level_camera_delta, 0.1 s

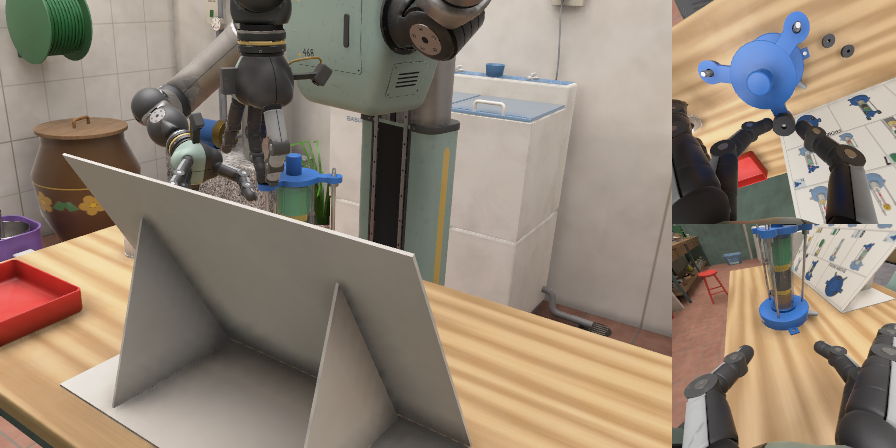R -179 344 1019, 57 35 -74, -79 0 -61, 70, tips 0 -45 145, 23 101 130, 0 43 147, -23 102 129. L -87 230 810, 2 100 0, 44 0 -90, 25, tips 0 22 145, 23 -102 129, 0 -20 147, -23 -100 132. Camera 438, 1 35 94, 100 -2 0

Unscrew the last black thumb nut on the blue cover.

R500500500t500500500i500502499m500500500r500500500 L500500500500497501484t500499500i500499501m500503500r500497497
